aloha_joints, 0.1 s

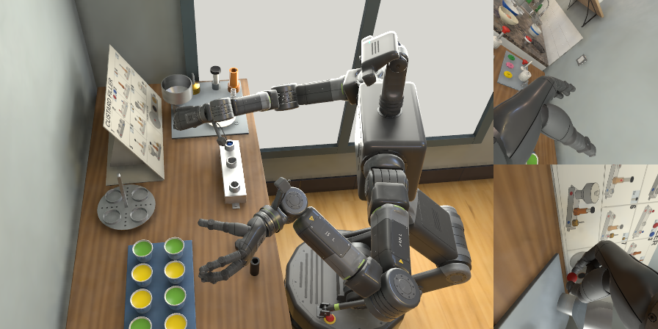R joints 67 16 -52 81 4 -83 -1, 681 -164 60, 32 -66 -68, 90 44 0, 5, tips 15 34 124, 15 64 125, 7 44 66, -10 40 59, -21 40 53. L joints 4 91 29 119 18 -81 159, 476 559 400, 98 19 2, 19 -98 3, 96, tips 15 12 123, 21 -106 124, 4 -106 125, -13 -107 122, -28 -104 102. Torso joints 227. Base. Camera 342 1149 1302, 6 -68 -73, -99 -10 1
[0.068, 1.582, 0.499, 2.084, 0.315, -1.411, 2.776, 1.00, 0.015, 0.012, 0.123, 0.021, -0.106, 0.124, 0.004, -0.106, 0.125, -0.013, -0.107, 0.122, -0.028, -0.104, 0.102, 1.167, 0.276, -0.903, 1.405, 0.075, -1.448, -0.016, 0.05, 0.015, 0.034, 0.124, 0.015, 0.064, 0.125, 0.007, 0.044, 0.066, -0.010, 0.040, 0.059, -0.021, 0.040, 0.053, 0.227, 0.000, 0.000, 0.000]

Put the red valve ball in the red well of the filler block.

[0.067, 1.583, 0.497, 2.084, 0.314, -1.411, 2.778, 1.00, 0.015, 0.012, 0.123, 0.021, -0.106, 0.124, 0.004, -0.106, 0.125, -0.013, -0.107, 0.122, -0.028, -0.104, 0.102, 1.132, 0.294, -0.920, 1.607, 0.134, -1.490, -0.073, 0.00, 0.015, 0.041, 0.122, 0.016, 0.056, 0.124, 0.007, 0.044, 0.065, -0.010, 0.041, 0.058, -0.021, 0.041, 0.053, 0.227, 0.000, 0.000, 0.000]
